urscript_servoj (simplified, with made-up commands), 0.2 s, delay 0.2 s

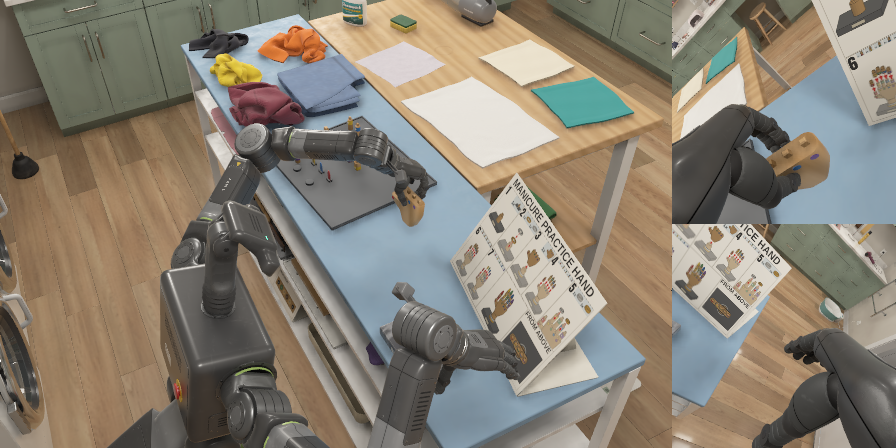R joints 156 69 -85 94 -83 109 -154, 411 -401 323, 0 0 -100, 100 0 0, 96, tips 15 -12 123, 21 106 124, 4 106 125, -13 107 122, -28 104 102. L joints 131 40 -98 87 81 -78 53, 628 208 160, 0 0 -100, -100 -8 0, 22, tips 15 -28 124, 22 -66 125, 6 -66 125, -10 -42 56, -22 -42 51. Torso joints 146. Base. Camera -13 -940 1296, 26 69 -68, 92 -40 -5
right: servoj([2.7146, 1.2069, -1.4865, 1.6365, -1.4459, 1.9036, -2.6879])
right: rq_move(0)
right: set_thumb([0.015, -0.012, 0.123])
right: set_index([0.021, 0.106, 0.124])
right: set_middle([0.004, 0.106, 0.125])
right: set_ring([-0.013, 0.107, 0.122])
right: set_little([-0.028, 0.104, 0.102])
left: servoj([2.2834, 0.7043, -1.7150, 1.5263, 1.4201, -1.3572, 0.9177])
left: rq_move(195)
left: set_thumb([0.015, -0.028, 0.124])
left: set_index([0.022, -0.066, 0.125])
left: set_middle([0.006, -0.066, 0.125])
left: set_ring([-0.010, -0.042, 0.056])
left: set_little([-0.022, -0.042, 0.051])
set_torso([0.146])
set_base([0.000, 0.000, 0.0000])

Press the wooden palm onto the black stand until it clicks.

right: servoj([2.7164, 1.2062, -1.4855, 1.6347, -1.4457, 1.9056, -2.6882])
left: servoj([2.3300, 0.5509, -1.6796, 1.6175, 1.4474, -1.4470, 1.1353])
left: rq_move(234)
left: set_thumb([0.019, -0.067, 0.106])
left: set_index([0.020, -0.045, 0.117])
left: set_middle([0.005, -0.046, 0.116])
left: set_ring([-0.010, -0.043, 0.056])
left: set_little([-0.021, -0.041, 0.052])
set_torso([0.144])
set_base([0.000, 0.000, 0.0001])
